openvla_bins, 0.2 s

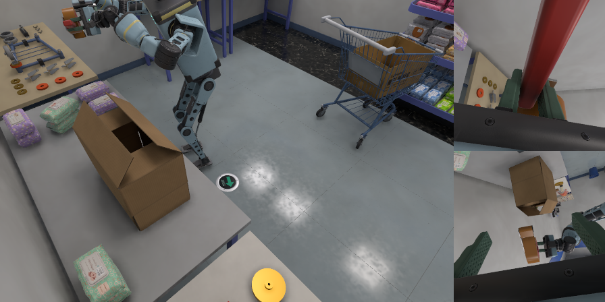R -821 -784 1614, 35 89 -28, 92 -28 27, 110. L -704 -561 1231, -98 16 6, -18 -90 -39, 22. Base. Camera 1098, -1 -68 -73

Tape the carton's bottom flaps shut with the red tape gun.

128 128 128 128 128 128 255 128 128 128 128 128 128 1 129 133 129
